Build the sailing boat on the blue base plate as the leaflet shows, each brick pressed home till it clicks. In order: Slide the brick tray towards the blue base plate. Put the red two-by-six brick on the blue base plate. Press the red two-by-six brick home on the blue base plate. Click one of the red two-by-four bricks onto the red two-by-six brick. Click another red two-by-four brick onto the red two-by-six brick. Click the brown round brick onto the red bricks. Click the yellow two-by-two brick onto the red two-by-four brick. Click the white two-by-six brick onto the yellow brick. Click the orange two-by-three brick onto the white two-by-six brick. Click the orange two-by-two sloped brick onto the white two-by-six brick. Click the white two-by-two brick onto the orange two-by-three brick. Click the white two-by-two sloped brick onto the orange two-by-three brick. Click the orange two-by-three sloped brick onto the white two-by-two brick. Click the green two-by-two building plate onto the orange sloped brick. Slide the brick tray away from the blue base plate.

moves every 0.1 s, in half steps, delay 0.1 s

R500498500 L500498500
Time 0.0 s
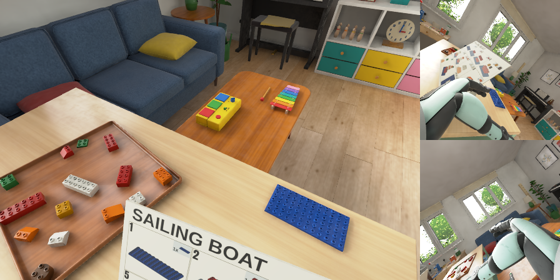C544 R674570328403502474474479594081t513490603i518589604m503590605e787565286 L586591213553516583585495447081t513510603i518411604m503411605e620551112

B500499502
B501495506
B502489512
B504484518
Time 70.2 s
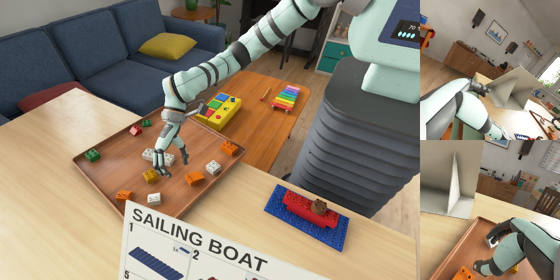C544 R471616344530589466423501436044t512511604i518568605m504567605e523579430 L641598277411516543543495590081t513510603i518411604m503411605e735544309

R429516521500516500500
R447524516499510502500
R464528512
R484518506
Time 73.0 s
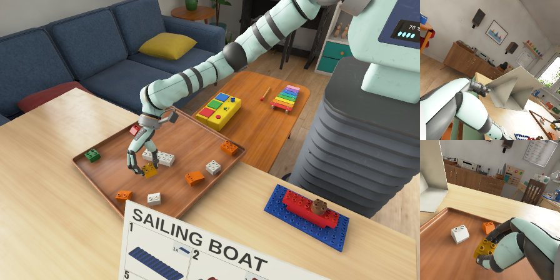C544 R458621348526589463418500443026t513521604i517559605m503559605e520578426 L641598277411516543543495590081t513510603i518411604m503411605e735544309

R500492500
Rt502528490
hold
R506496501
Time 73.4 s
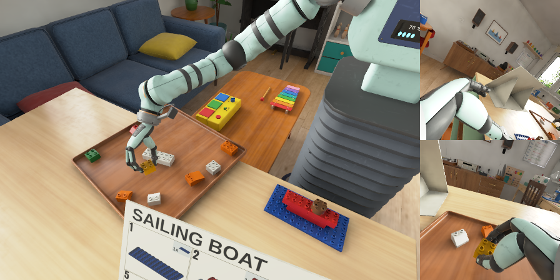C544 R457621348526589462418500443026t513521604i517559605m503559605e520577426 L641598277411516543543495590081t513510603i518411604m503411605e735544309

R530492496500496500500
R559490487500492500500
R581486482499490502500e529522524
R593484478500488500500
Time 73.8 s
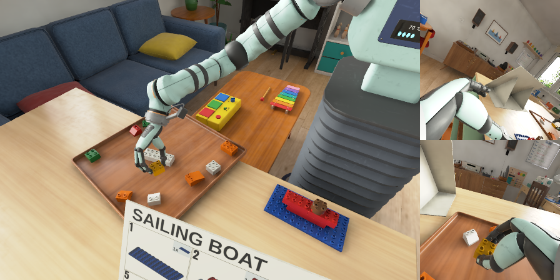C544 R472619345528589464421499438026t513521604i517559605m503559605e524580430 L641598277411516543543495590081t513510603i518411604m503411605e735544309

R597484476498488499500
R598484476498488499500t501528490
R600484477500486500500
R599484475499486497500e529518504
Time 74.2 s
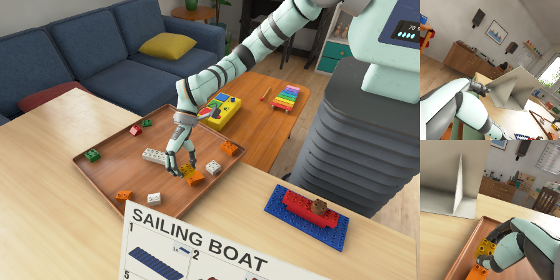C544 R491616340530589466427499432026t511521604i517558605m503559605e531584435 L641598277411516543543495590081t513510603i518411604m503411605e735544309

R599484475499486497500
R599484475498486499500
R598484476498486499500
R598484476500486500500
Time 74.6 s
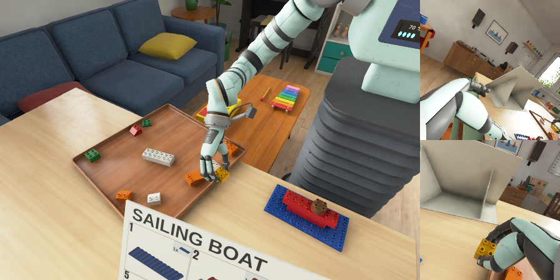C544 R516613334534589469435499424026t511520604i517558605m503559605e537588435 L641598277411516543543495590081t513510603i518411604m503411605e735544309

R598484476500488500500
R598486476499488497500e533522480
R598488476499486497500e537524477
R596492477500486500500
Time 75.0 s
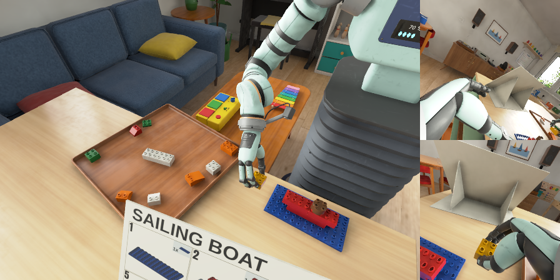C544 R538610328537589473442499418026t511520604i517558605m503559605e544593430 L641598277411516543543495590081t513510603i518411604m503411605e735544309

R586500480500488500500
R574508483498490499500
R558518489
R543526493
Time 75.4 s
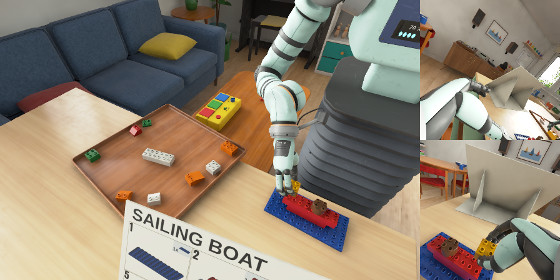C544 R553614325538589474447498415026t511520604i517558605m503559605e552597427 L641598277411516543543495590081t513510603i518411604m503411605e735544309

R524528495
R509524500t504528489i501482494
R503514503
hold
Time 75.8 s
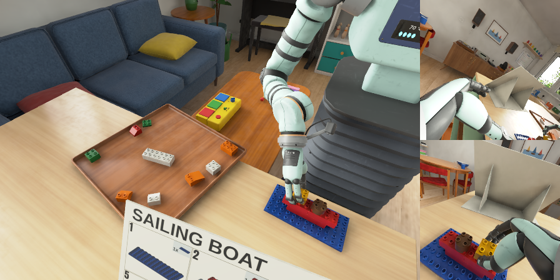C544 R556619324538589474447498415026t511520604i519558605m503559605e555597427 L641598277411516543543495590081t513510603i518411604m503411605e735544309

hold
R499496502
R499496502500502500500
R497496501505510498500
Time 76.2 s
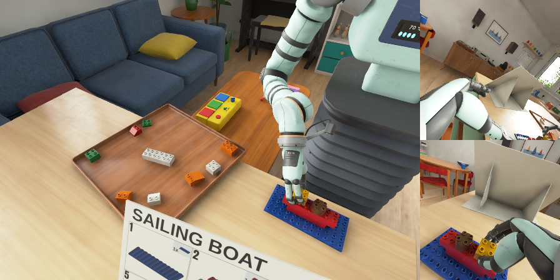C544 R556618324538589474446498416026t511521604i519558605m504560605e556598427 L641598277411516543543495590081t513510603i518411604m503411605e735544309

R497498503508518497500
R499500502505512498500t505528490m500489496
R501502503
R501502503
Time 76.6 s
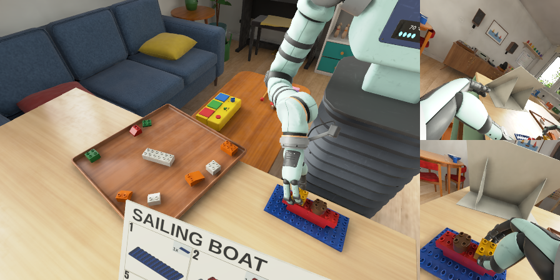C544 R555619324537589475440503420026t511520604i519558605m504559605e559599426 L641598277411515543543495590081t513510603i518411604m503411605e735544309

R499502502
hold
R499500502
hold
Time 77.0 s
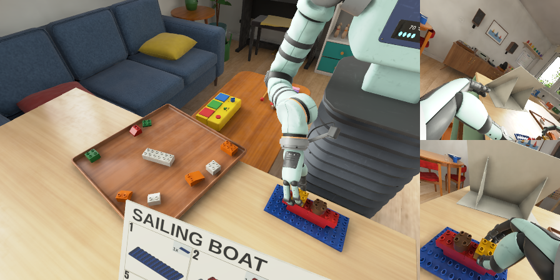C544 R555620324537589475440503420026t512520604i519558605m504559605e559599426 L641598277411516543543495590081t513510603i518411604m503411605e735544309

R501498503
hold
R500498504t505528489i498482494
hold
R497498503
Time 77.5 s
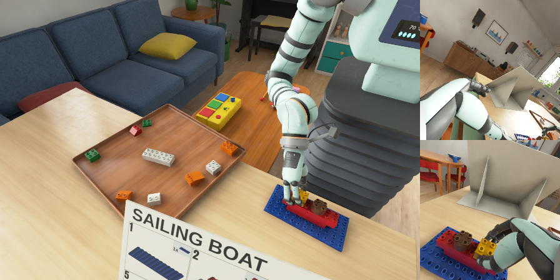C544 R556620324537589475440503420026t512520604i518558605m503559605e560599426 L641598277411516543543495590081t513510603i518411604m503411605e735544309

hold
R497498501
hold
R501502503
R501506503499502497500
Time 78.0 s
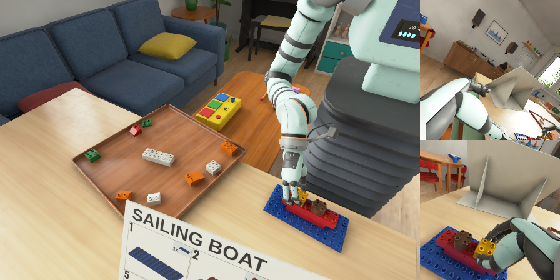C544 R555620324537589475440503420026t513520604i518558605m503559605e559599426 L641598277411516543543495590081t513510603i518411604m503411605e735544309

R499510502
R498514504497500497500
R498514504
R501512503501500503500
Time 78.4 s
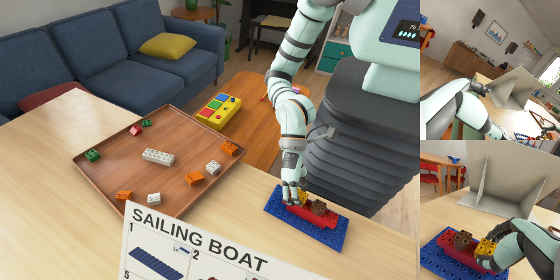C544 R555621324539588473440502420026t513520604i519558605m504559605e559598427 L641598277411515543543495590081t513510603i518411604m503411605e735544309

R502508501503500508500t503522493i499486496m500492497
R502506501503502503500t501507498i499495499m500497499
R500506500503502497500t500499500i500501500m500501500
R500504500t500499500i500501500m500501500
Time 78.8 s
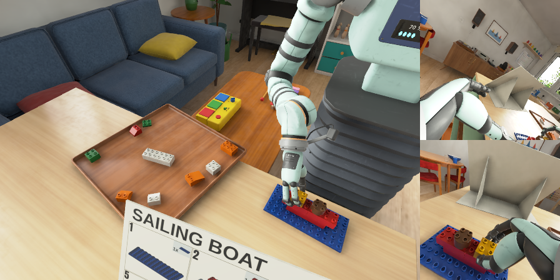C544 R555621324536589474439501421027t513520604i518559605m504560605e560599426 L641598277411516543543495590081t513510603i518411604m503411605e735544309

R500500500t500498500i500502500m500502500
R501494503t500498500i500502500m500502500
R501490503t500494500i500505500m500505500
Rt500493500i500506500m500507500
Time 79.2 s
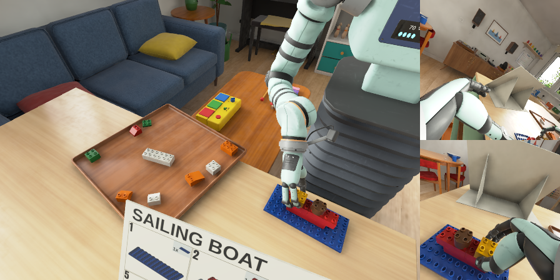C544 R555622324537589475439503421033t513517604i519561605m504562605e560599426 L641598277411516543543495590081t513510603i518411604m503411605e735544309

Rt500495500i499504500m500505500
Rt500498500m500501500
hold
R497494503i500502500m500500501
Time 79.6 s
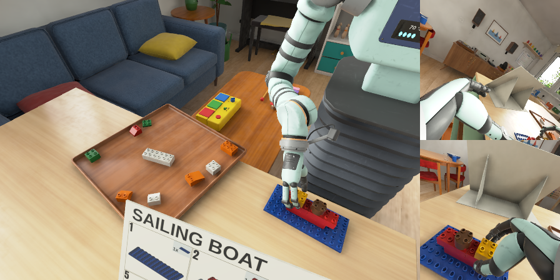C544 R556621324537589475439503421043t513511604i518566605m504567605e560599426 L641598277411516543543495590081t513510603i518411604m503411605e735544309

R493476506
R484458510i500501500m500501500
R460456519500496500500
R436460530500494500500
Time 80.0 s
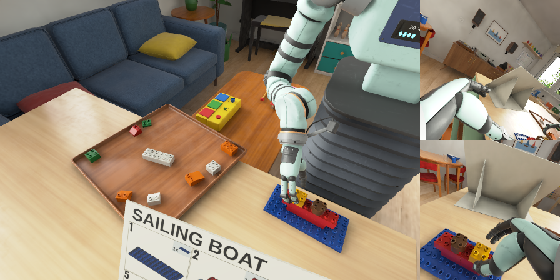C544 R551614326537589475440503420044t513511604i518568605m504568605e556598426 L641598277411515543543495590081t513510603i518411604m503411605e735544309

R419472538498492499500 L498496504
R411484541498490499500
R406494543500490500500
R406500543499492502500
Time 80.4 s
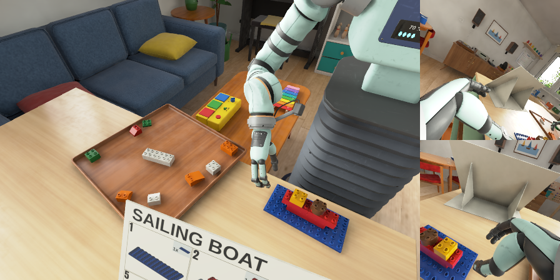C544 R532611335539589478446502416044t513511604i518567605m504568605e541591434 L641598277411516543543495590081t513510603i518411604m503411605e735544309

R408504544497492501500e458466534
R408504544498490499500e463468527
R408504544500492500500e465468519
R408506544499492502500e467468514
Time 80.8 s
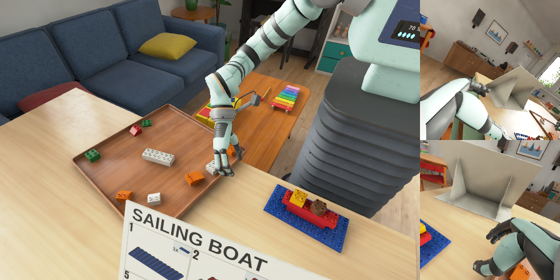C544 R511612344540589479452501412044t513511604i518567605m504568605e532583440 L641598277411516543543495590081t513510603i518411604m503411605e735544309

R408506544499492502500e469472506
R408504544500492500500e469476497
R409504542500490500500e468478488
R409506542499490502500e467480481
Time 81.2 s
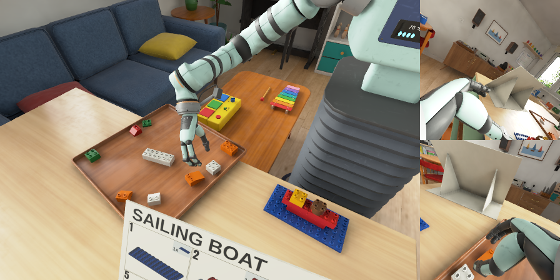C544 R490614353542589481458501409044t513511604i518567605m504568605e525577440 L641598277411516543543495590081t513510603i518411604m503411605e735544309

R409508542499492502500e467480472
R411510541499492502500
R419514538501492503500
R431518532501494503500
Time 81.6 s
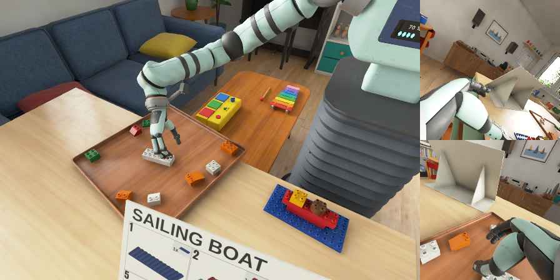C544 R470617362543589483465500406044t513511604i518567605m504568605e517572432 L641598277411516543543495590081t513510603i518411604m503411605e735544309

R449524525
R466528517502498501500
R483518508
R497504503
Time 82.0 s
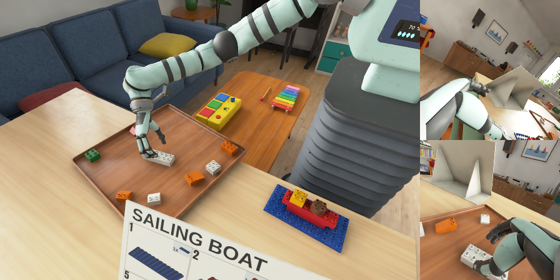C544 R461622366544588484467499406044t513511604i518567605m504568605e513570423 L641598277411516543543495590081t513510603i518411604m503411605e735544309

hold
hold
R502498501
hold
hold
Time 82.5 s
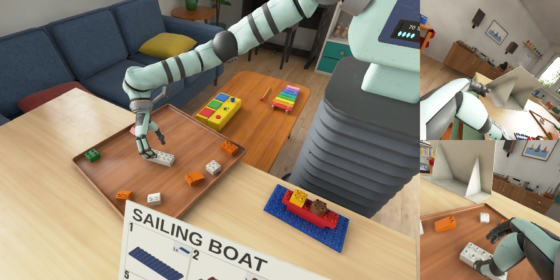C544 R461622366543589485467500406044t513511604i518567605m504568605e513570423 L641598277411516543543495590081t513510603i518411604m503411605e735544309

R503498499
hold
hold
hold
R503510503
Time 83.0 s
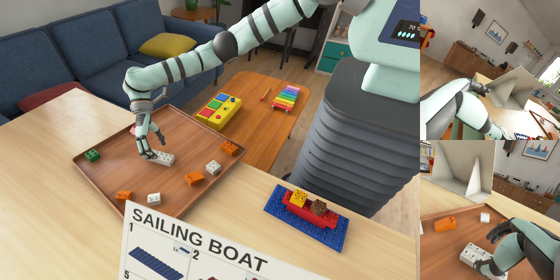C544 R462622365543589485467500406044t513511604i518567605m504568605e513570423 L641598277411516543543495590081t513510603i518411604m503411605e735544309

R503524503
R503528503
R502526501t500503500i500497500m500497500
R502522501t500509500i500492500m500492500
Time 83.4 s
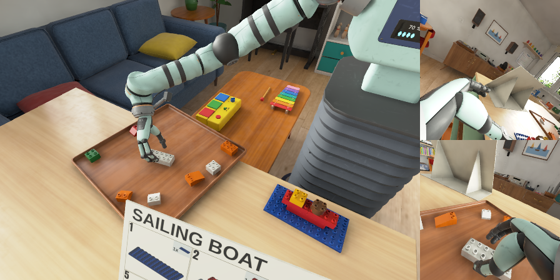C544 R462628366543589484467500406044t513511604i518567605m504568605e513571420 L641598277411516543543495590081t513510603i518411604m503411605e735544309

R502514501t500512500i500488500m500488500
R501506503t500511500i500489500m500489500
Rt500505499i500496499m500499499
R501498503t501516496i499491497m500497498
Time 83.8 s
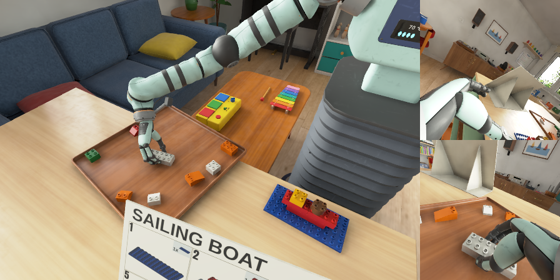C544 R462631366543589484467500406028t513518605i518559606m504559606e513571418 L641598277411516543543495590081t513510603i518411604m503411605e735544309

Rt502526491i499485495m500494497
Rt503527490i499483494m500492497
Rt503528490i500480494m500489497
R502490501
R502482501
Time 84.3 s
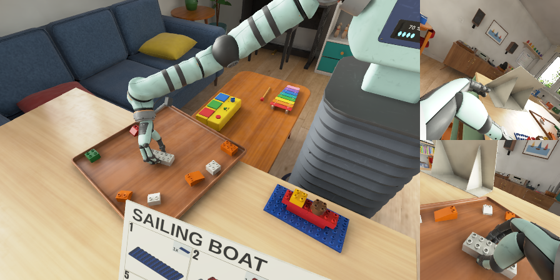C544 R462630366543589485467500406026t513520604i518558605m503559605e513571419 L641598277411516543543495590081t513510603i518411604m503411605e735544309

R502470501
R502460501
R501458503
R501462503
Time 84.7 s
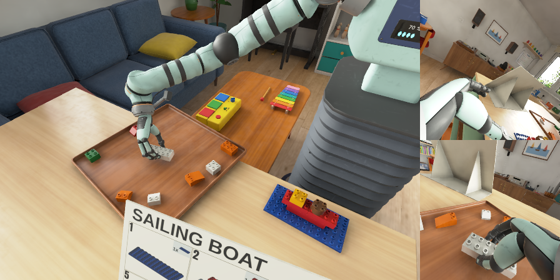C544 R462623366543589485466500406026t513520604i519558605m503559605e514570424 L641598277411516543543495590081t513510603i518411604m503411605e735544309

R502478501
hold
hold
hold
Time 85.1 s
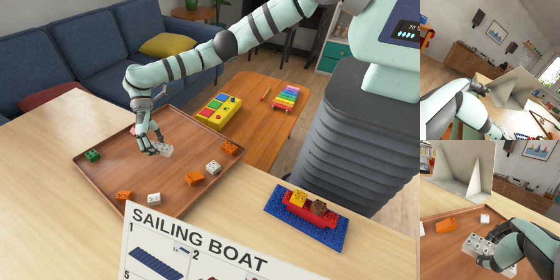C544 R462621366543589485467500406026t513520604i519558605m503559605e513570425 L641598277411516543543495590081t513510603i518411604m503411605e735544309

R530490487499504502500
R561484473499506502500
R584482465500506500500
R595480460499508497500
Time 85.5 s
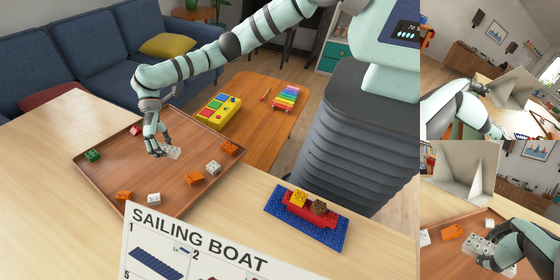C544 R476618359541589483462500407026t513520604i519558605m503559605e519574434 L641598277411516543543495590081t513510603i518411604m503411605e735544309

R599478457499508497500
R599480455498508499500e534522526
R599480455498508499500e534524517
R599478455499508497500e528520511
